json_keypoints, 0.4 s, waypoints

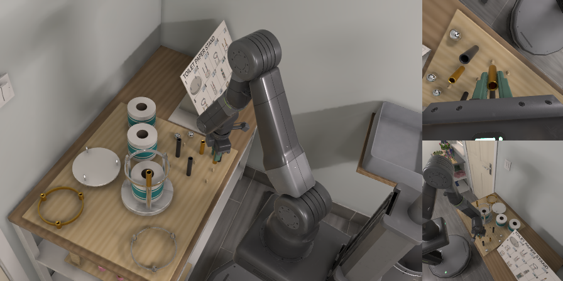R 422 -176 854, 0 0 -100, -79 62 0, 17. Base. Camera 39 702 2066, 27 -58 -76, -83 -54 11
{"arm": {"points": [421.8, -175.5, 973.7, 436.7, -187.4, 853.8, 407.4, -164.3, 853.6]}, "base": [0.0, 0.0, 0.000]}

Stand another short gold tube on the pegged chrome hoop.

{"arm": {"points": [441.4, -152.1, 1085.6, 449.4, -158.6, 965.7, 433.5, -146.1, 965.6]}, "base": [-0.1, 0.1, 0.000]}
